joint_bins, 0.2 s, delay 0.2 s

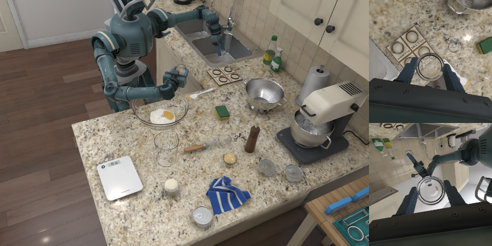R joints 73 31 -52 65 -30 90 108, 500 -79 323, -40 91 -6, -91 -41 -1, 57. L joints 92 71 -72 115 -100 97 57, 458 353 230, 37 11 -92, 29 -96 0, 56. Torso joints 449. Base. Camera 1342 -1080 1240, -44 56 -70, 75 66 5

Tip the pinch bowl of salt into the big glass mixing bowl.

128 128 128 129 128 127 128 110 128 129 128 129 128 128 128 108 128 134 128 151
